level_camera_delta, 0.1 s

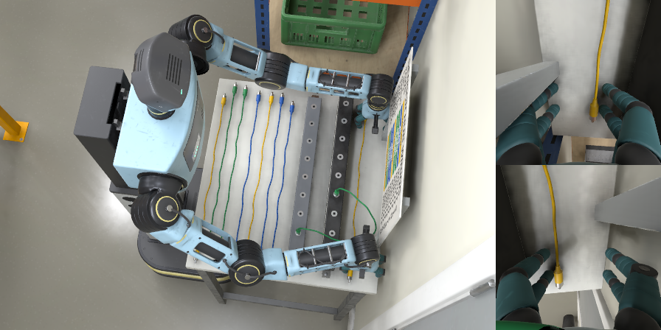R 249 1829 331, 10 100 -1, 98 -10 -15, 77, tips 19 -48 132, 19 46 132, -19 46 132, -19 -46 132. L 312 1830 783, 6 100 -1, -99 6 14, 62, tips 18 41 133, 19 -37 133, -19 -37 133, -19 40 133. Base. Camera 1849, -4 94 33, 100 4 0

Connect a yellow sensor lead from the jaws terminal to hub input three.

R503499500499500496492t500505500i500491500m500491500r500509500 L503501500499500496443t500476496i500534490m500534490r500463490 B500500500
